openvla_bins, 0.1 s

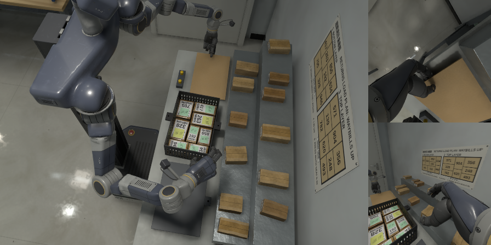R 76 121 1070, 13 -28 95, 86 -44 -25, 66, tips 15 6 124, 23 87 125, 7 87 125, -10 40 66, -21 39 60. L 158 -390 1663, -14 99 9, -8 8 -99, 11, tips 15 -33 124, 24 -58 126, 6 -59 125, -10 -40 66, -21 -39 60. Base. Camera 1312, 0 -47 -88

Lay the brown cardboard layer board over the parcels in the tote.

128 128 128 128 128 128 175 128 128 128 128 128 128 128 128 128 128 128 128 128 128 128 128 126 125 119 126 129 5 128 127 128 128 130 128 128 129 128 128 128 128 128 128 128 128 128 128
